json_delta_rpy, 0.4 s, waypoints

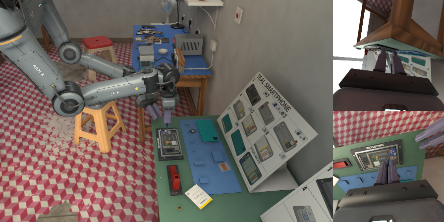R 520 -157 101, 0 0 -100, 14 99 0, 7. L 501 -43 34, 33 -80 -50, 93 37 0, 18. Base. Camera 303 -944 721, 21 79 -58, 97 -24 3

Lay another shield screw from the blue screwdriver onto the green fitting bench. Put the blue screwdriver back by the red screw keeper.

{"right": {"position": {"x": -0.1, "y": 41.2, "z": 0.0}, "grip": 0.07}, "left": {"position": {"x": 0.0, "y": 1.2, "z": -0.5}}}
